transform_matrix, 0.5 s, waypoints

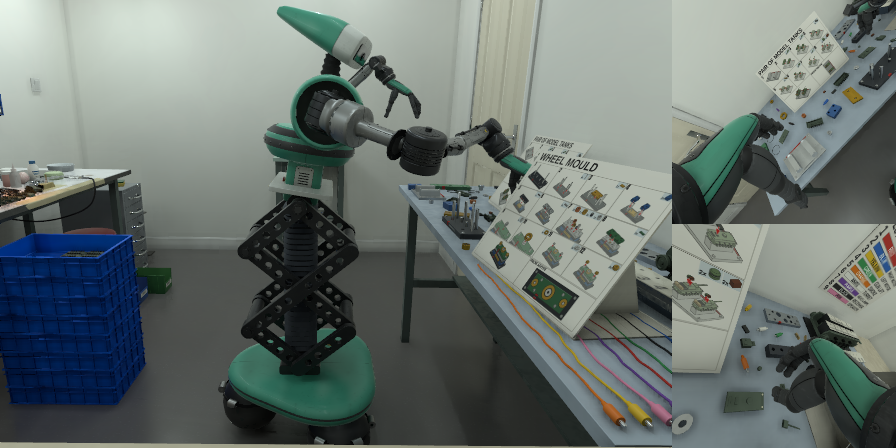R 610 -211 910, 7 -4 -100, 83 -55 8, 21, tips 15 29 124, 24 65 125, 6 65 125, -10 40 66, -21 39 60. L 337 350 1126, 1 0 -100, -97 26 -1, 96, tips 15 12 123, 21 -106 124, 4 -106 125, -13 -107 122, -28 -104 102. Base. Camera 65 -1418 1164, 1 97 -26, 100 -1 2
right matrix: 0.547 0.834 0.073 0.610 0.837 -0.545 -0.042 -0.211 0.005 0.085 -0.996 0.910; gripper: 0.021; thumb: 0.015 0.029 0.124; index: 0.024 0.065 0.125; middle: 0.006 0.065 0.125; ring: -0.010 0.040 0.066; little: -0.021 0.039 0.060
left matrix: -0.258 -0.966 0.007 0.337 -0.966 0.258 -0.003 0.350 0.001 -0.007 -1.000 1.126; gripper: 0.096; thumb: 0.015 0.012 0.123; index: 0.021 -0.106 0.124; middle: 0.004 -0.106 0.125; ring: -0.013 -0.107 0.122; little: -0.028 -0.104 0.102
base: 0.000 0.000 0.000

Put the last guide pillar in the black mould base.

right matrix: 0.864 0.500 0.055 0.705 0.503 -0.860 -0.082 -0.356 0.007 0.099 -0.995 0.913; thumb: 0.014 0.029 0.124; index: 0.023 0.064 0.126; middle: 0.006 0.064 0.125; ring: -0.010 0.041 0.065
